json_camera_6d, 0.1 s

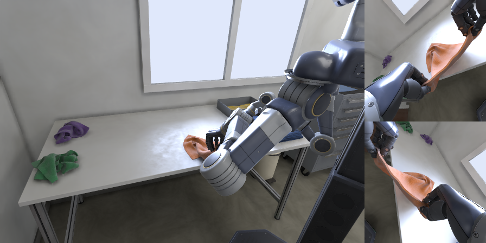R 296 58 1090, -4 89 45, -92 -21 33, 0, tips 17 43 123, 22 54 126, 3 48 125, -13 47 121, -28 49 109. L 162 126 946, -5 89 46, 54 41 -74, 0, tips 16 -39 124, 22 -51 126, 4 -49 126, -13 -47 122, -28 -49 110. Base. Camera 1491, 4 -89 -46
{"right": {"position": [0.296, 0.058, 1.090], "rotation": [-0.389, 0.403, -0.829, -0.921, -0.205, 0.332], "gripper": 0.000, "thumb": [0.017, 0.043, 0.123], "index": [0.022, 0.054, 0.126], "middle": [0.003, 0.048, 0.125], "ring": [-0.013, 0.047, 0.121], "little": [-0.028, 0.049, 0.109]}, "left": {"position": [0.162, 0.126, 0.946], "rotation": [0.842, -0.208, 0.497, 0.537, 0.408, -0.739], "gripper": 0.000, "thumb": [0.016, -0.039, 0.124], "index": [0.022, -0.051, 0.126], "middle": [0.004, -0.049, 0.126], "ring": [-0.013, -0.047, 0.122], "little": [-0.028, -0.049, 0.110]}, "base": [0.000, 0.000, 0.000]}

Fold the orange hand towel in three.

{"right": {"position": [0.295, 0.058, 1.090], "rotation": [-0.389, 0.402, -0.828, -0.920, -0.205, 0.333], "gripper": 0.000, "thumb": [0.022, 0.081, 0.099], "index": [0.018, 0.027, 0.113], "middle": [0.006, 0.036, 0.118], "ring": [-0.013, 0.046, 0.121], "little": [-0.028, 0.049, 0.109]}, "left": {"position": [0.161, 0.126, 0.945], "rotation": [0.843, -0.210, 0.496, 0.536, 0.408, -0.739], "gripper": 0.000, "thumb": [0.022, -0.082, 0.098], "index": [0.018, -0.025, 0.111], "middle": [0.005, -0.035, 0.117], "ring": [-0.013, -0.047, 0.121], "little": [-0.028, -0.049, 0.110]}, "base": [-0.021, 0.058, -0.118]}
